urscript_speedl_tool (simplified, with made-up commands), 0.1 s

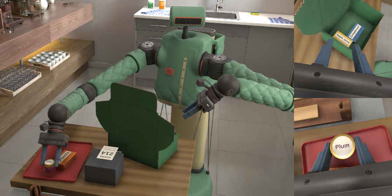R -373 826 1170, -8 76 -64, -99 0 12, 46. L 182 644 1292, -74 66 8, 11 1 99, 40. Base. Camera 884, 1 41 91, 100 -3 0

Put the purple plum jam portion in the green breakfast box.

right: speedl(in_tool([-0.038, -0.025, -0.200, -0.05, -0.03, 0.12]), a=5)
right: rq_move(157)
left: speedl(in_tool([0.004, 0.006, -0.002, 0.00, 0.00, 0.00]), a=5)
left: rq_move(162)
set_base([0.000, 0.000, 0.00])
